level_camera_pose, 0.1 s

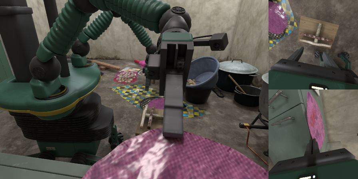R 47 141 172, -17 42 -89, -8 -91 -41, 2. L 87 480 1055, -7 100 2, -22 0 -97, 79. Base. Camera 972, -1 43 90, 100 2 0
R512535293483542411492409459002 L522620514493600502478500403079 B500500500

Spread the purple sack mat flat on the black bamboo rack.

R512530302484541410493409459000
